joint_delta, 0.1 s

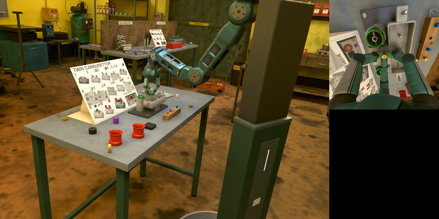R joints -23 23 89 -19 -77 -152, 539 162 108, 0 0 -100, -99 10 0, 8, tips 0 -12 152, 11 6 152, -10 6 152. Torso joints 816. Base. Camera -725 887 545, 78 -52 -35, -53 -85 7

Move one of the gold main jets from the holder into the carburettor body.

R501496497500507502492t500508496i489493494m511493494 B500500500
